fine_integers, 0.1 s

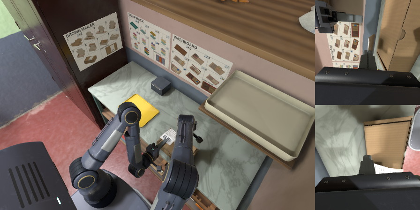R 568 -10 949, 22 0 -97, -97 0 -22, 0. L 474 68 920, 100 1 -7, -7 0 -100, 0. Base. Camera 125 -199 1845, 44 41 -80, 69 -73 0
56790,-1043,94868,-21074,20981,-2414,0,47357,6812,92002,-12687,12576,-11695,11,0,0,0

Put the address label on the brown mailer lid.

56789,-1051,94869,-21075,20978,-2421,16,47221,2118,91799,-12682,12577,-11714,27,7,0,0
